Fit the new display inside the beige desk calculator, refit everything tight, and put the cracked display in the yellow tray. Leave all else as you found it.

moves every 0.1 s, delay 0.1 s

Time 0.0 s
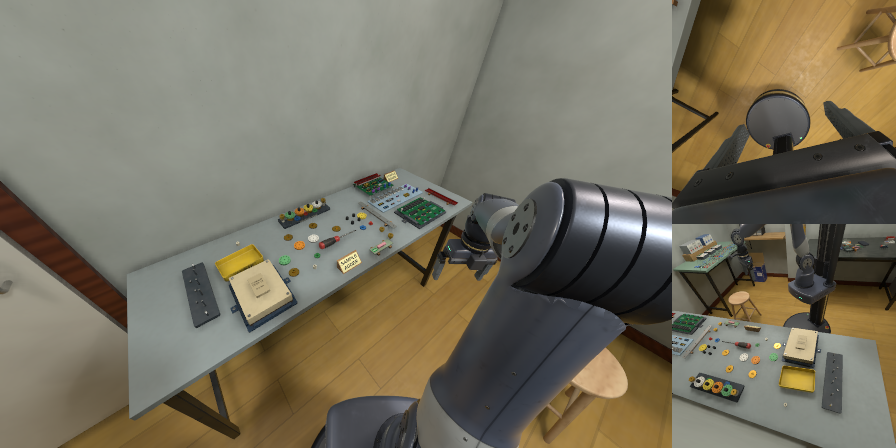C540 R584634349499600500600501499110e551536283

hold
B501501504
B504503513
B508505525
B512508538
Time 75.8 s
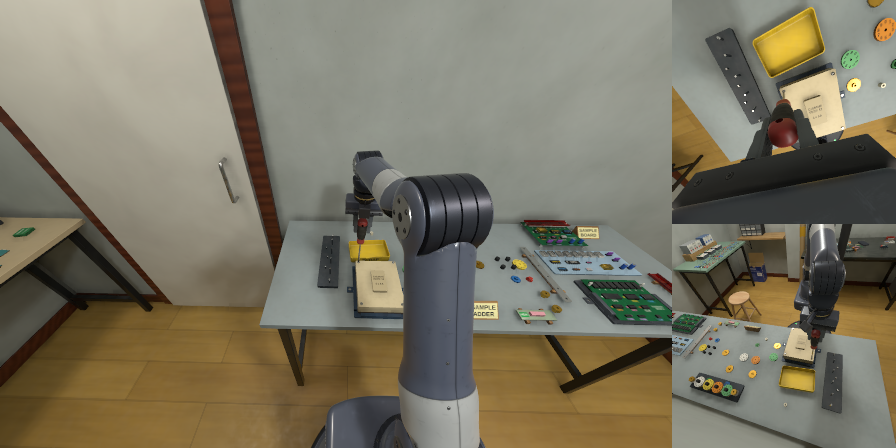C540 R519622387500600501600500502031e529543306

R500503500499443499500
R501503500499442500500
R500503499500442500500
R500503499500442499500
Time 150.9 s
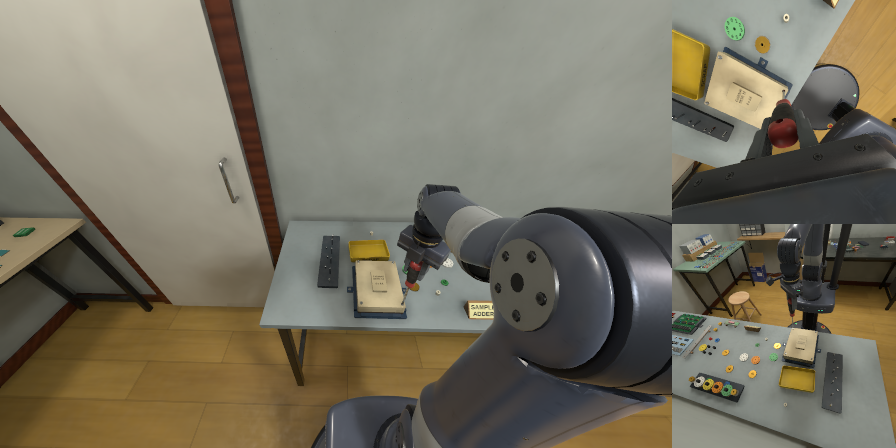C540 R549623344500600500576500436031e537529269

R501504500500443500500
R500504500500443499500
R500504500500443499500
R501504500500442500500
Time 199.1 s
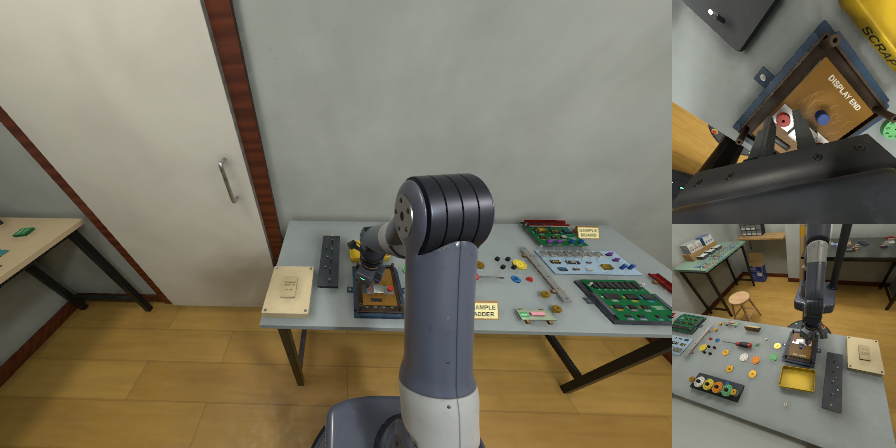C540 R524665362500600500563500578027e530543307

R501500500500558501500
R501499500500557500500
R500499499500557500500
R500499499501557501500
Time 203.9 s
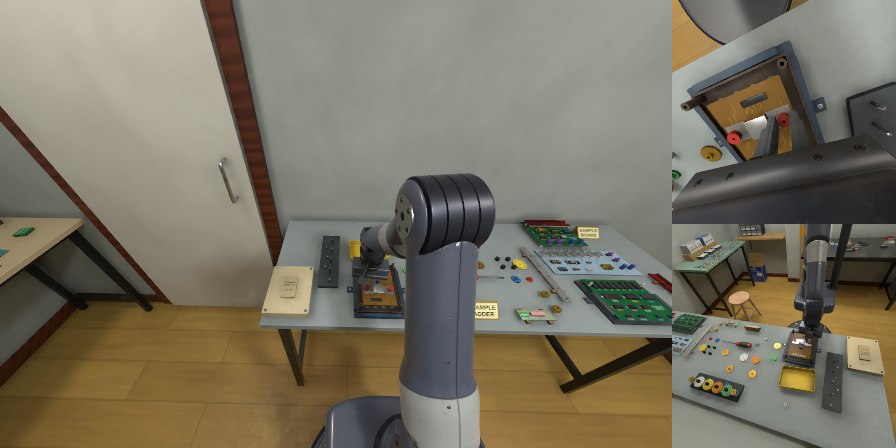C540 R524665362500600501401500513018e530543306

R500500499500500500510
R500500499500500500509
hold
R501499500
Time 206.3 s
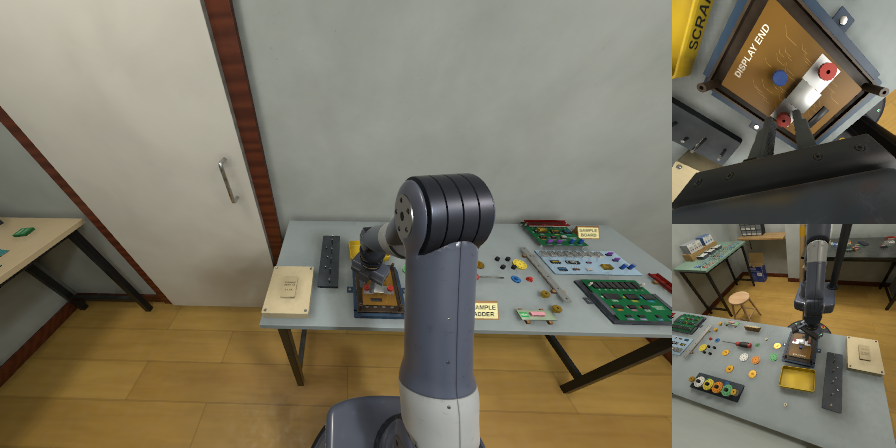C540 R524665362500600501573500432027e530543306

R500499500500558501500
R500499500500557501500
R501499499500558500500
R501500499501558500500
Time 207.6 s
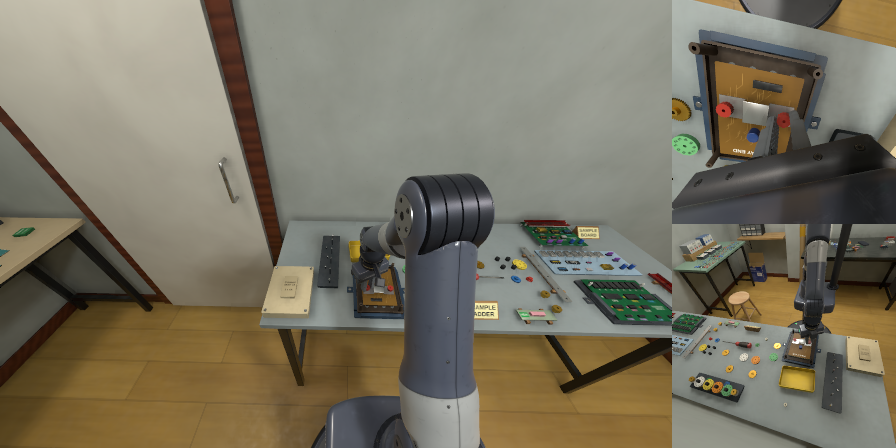C540 R524665362500600500410500457019e530543307

R500499499500464500500
R500499499500448500500
R500499499500443500500
R501500500500442499500
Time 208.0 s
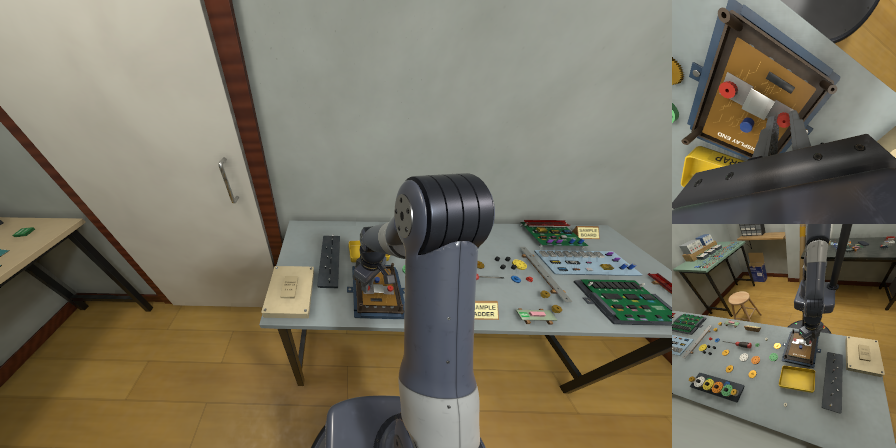C540 R524665362500600500439500421019e530543307

R501500500500442499500
R501500500500442500500
R500500500500442500500
R500500499500442500500
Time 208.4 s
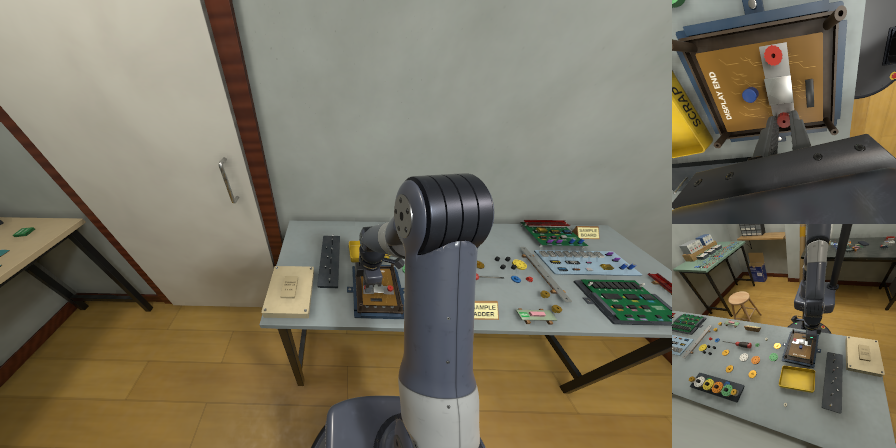C540 R524665362500600500522500403019e530544307

R501500499500442500500
R501500499500443500500
R501500499500443499500
R501500499500443499500
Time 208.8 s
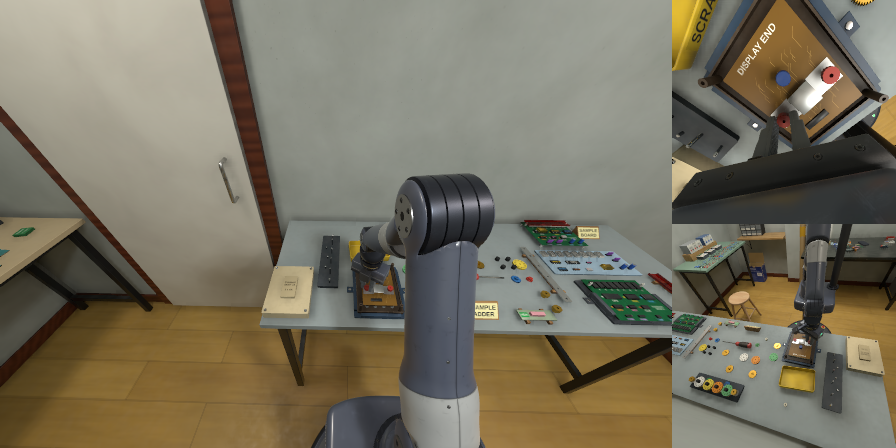C540 R524665362500600500589500455019e530543307

R501500499500443499500
R501500499500442499500
R501500499500442499500
R501500499500443499500
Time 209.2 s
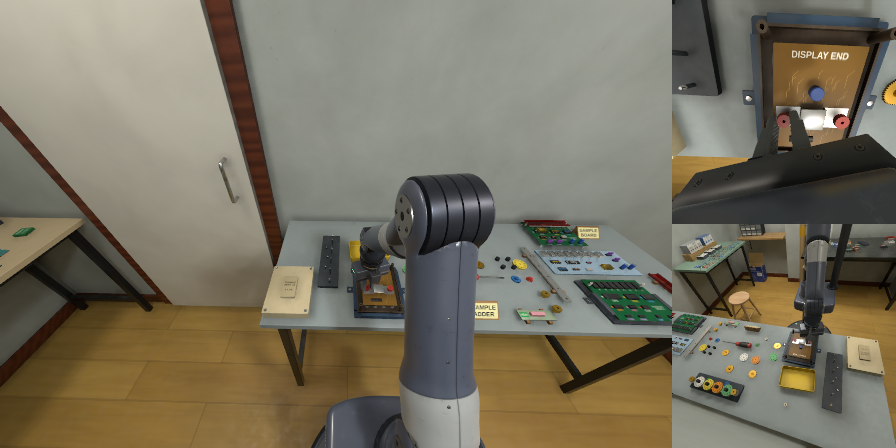C540 R524665362500600500592500540019e530543306

R501500500500442499500
R501500500500442499500
R501500500500442499500
R501500500500442499500
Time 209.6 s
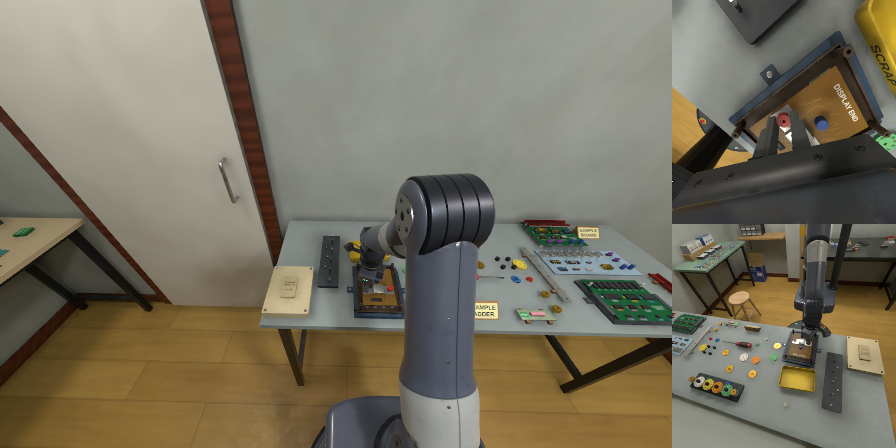C540 R524665362500600500528500596019e530543307

R500500499500442499500
R500500499500442500500
R500500499500443500500
R501500500500442500500
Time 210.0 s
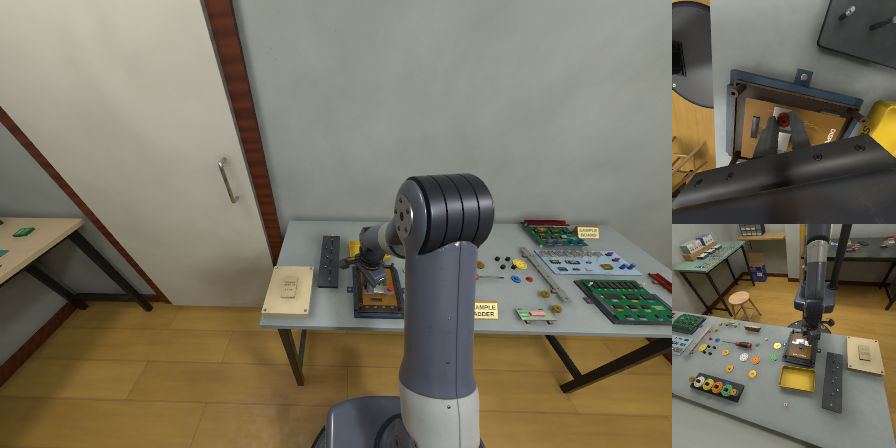C540 R524665362500600500444500583019e530543307

R501500500500442499500
R501500500500456499500
R500500499500479500500
hold
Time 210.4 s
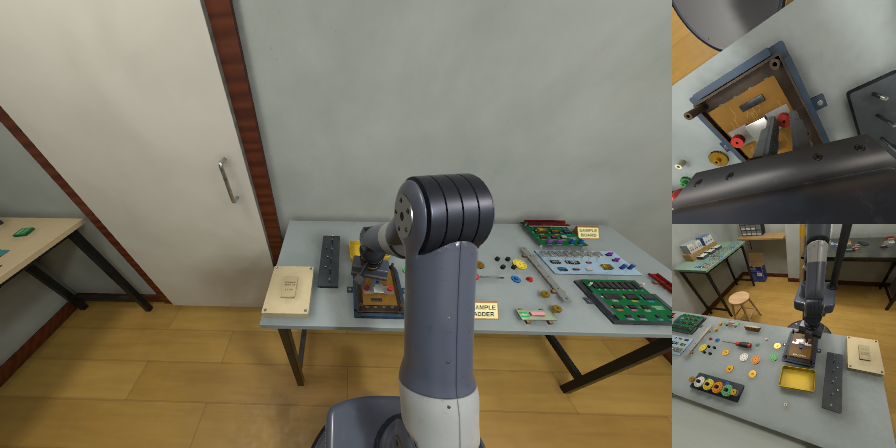C540 R524665362500600500402500518019e530543307

hold
R500500499500500500510
R500500499500500500508
hold
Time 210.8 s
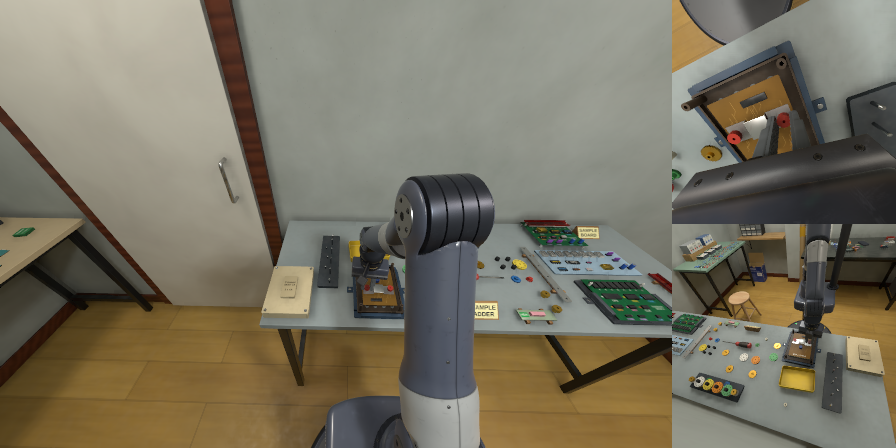C540 R524665362500600500401500513021e530543307

R501499500
R501499500500504500500
R501499500500524500500
R500500499500546501500
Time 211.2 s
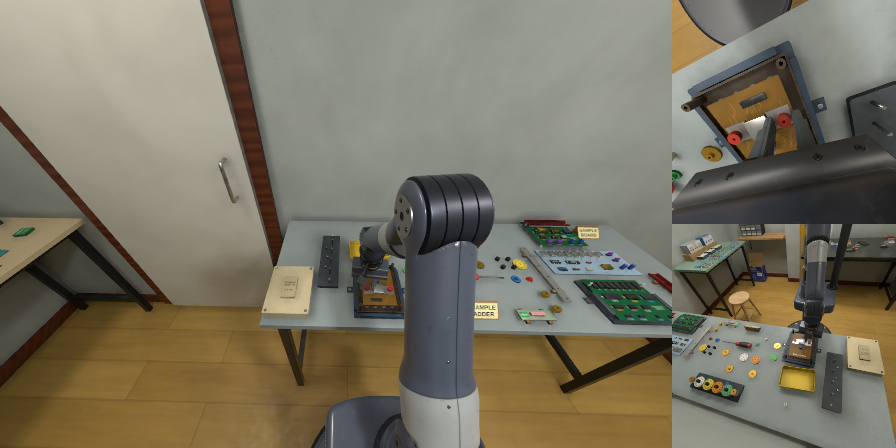C540 R524665362500600500401500516027e530543307

R500500499501556501500
R501500499500557500500
R501499500500557500500
R500499500500558500500
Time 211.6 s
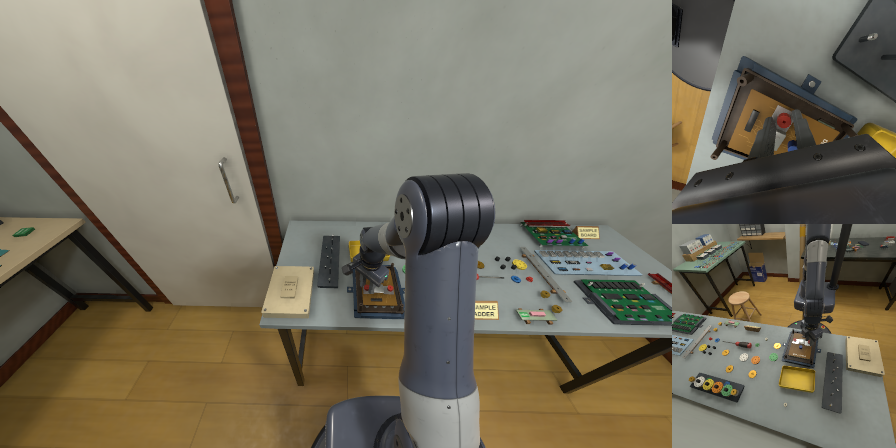C540 R524665362500600500440500580027e530543307

R500499499500558501500
R501500499500558501500
R501500499500558500500
R500499500500557500500
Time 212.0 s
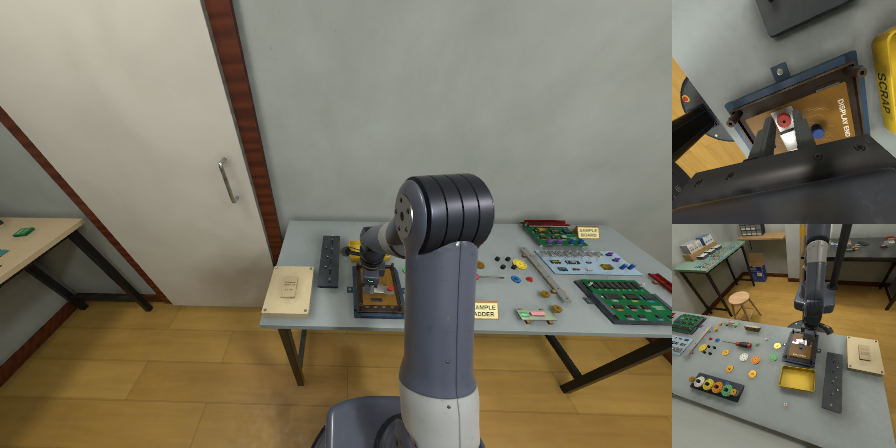C540 R524665362500600500524500597027e530543307

R500499500501557500500
R501499499501558501500
R501500499500558501500
R500500500500558501500
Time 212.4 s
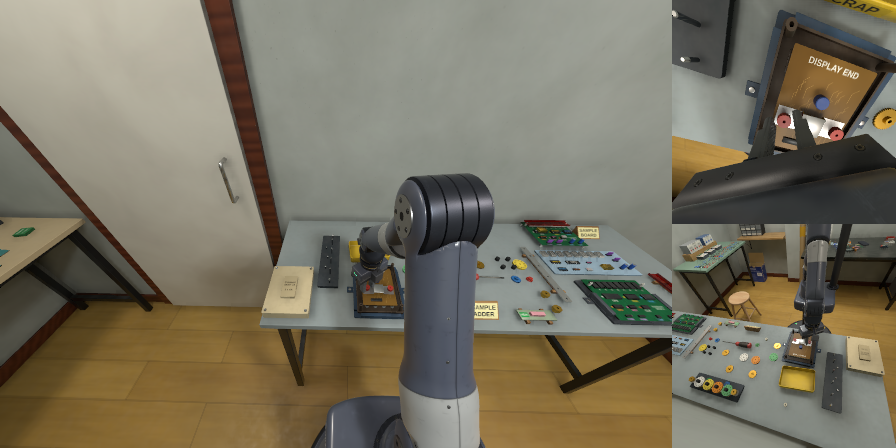C540 R524665362500600501590500544027e530543306

R500500500500557500500
R500499499500557500500
R501499499500558501500
R501499499500557501500
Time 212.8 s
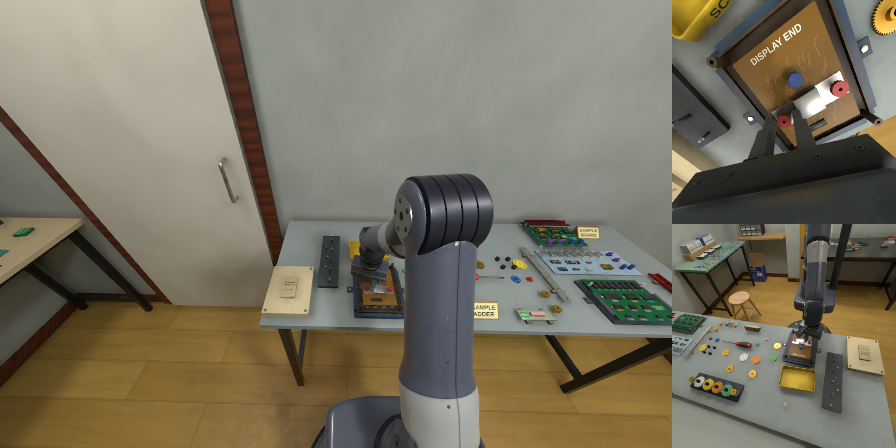C540 R524665362500600500591500459027e530544307

R501500499500557500500
R500500499501558500500
R500499499501558501500
R500499500500557501500
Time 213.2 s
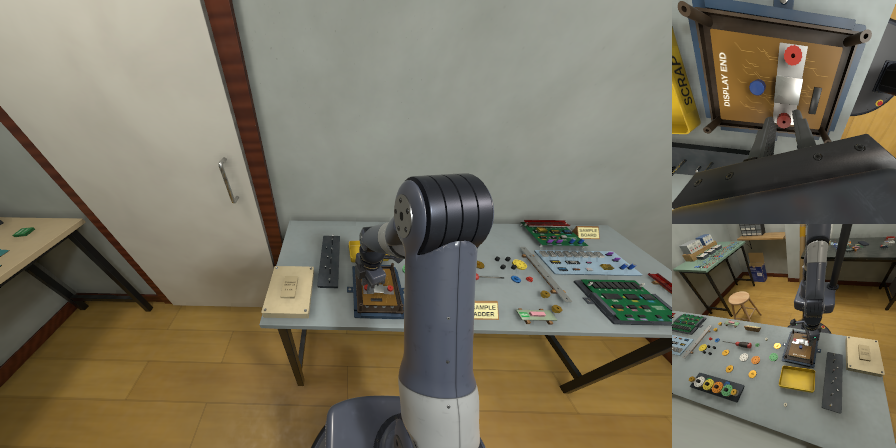C540 R524666362500600500527500404027e530543307

R501499500500558501500
R501500499500557500500
R500500499500558500500
R500499500500554500487
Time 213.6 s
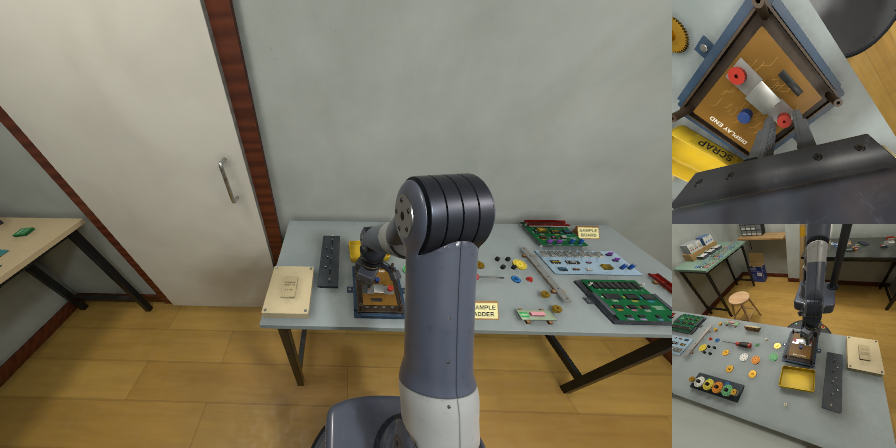C540 R524665362500600500444500417027e530543307

R500499500501534500500
hold
hold
R501500499500496500500
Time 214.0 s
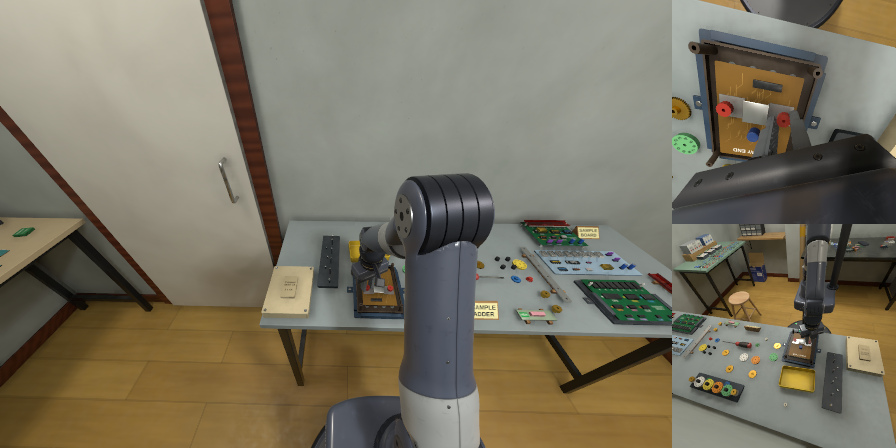C540 R524665362500600500410500457019e530543307

R501500499500476500493
R501500499500454500504
R501500499500444500500
R501500499500443499500
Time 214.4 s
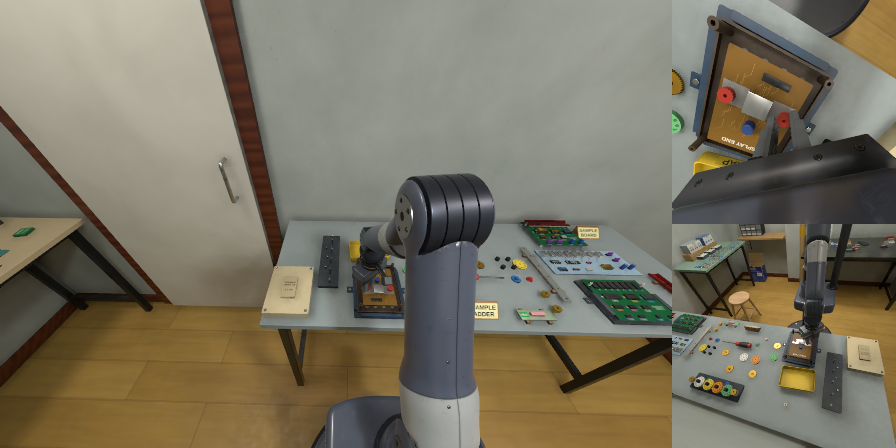C540 R524665362500600501431500427019e530543306

R501500499500442499500
R501500499500442499500
R501500499500442499500
R501500500500443499500
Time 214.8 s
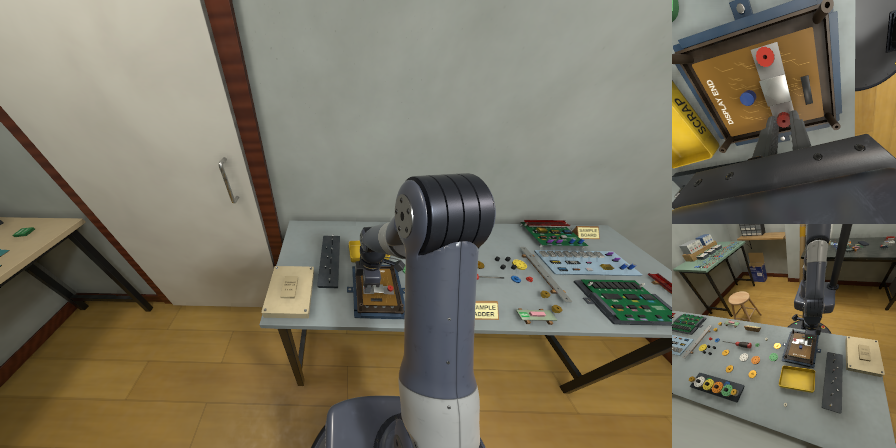C540 R524665362500600500512500401019e530543306

R501500500500442499500
R501500500500442499500
R500500500499442499500
R500500500499442499500
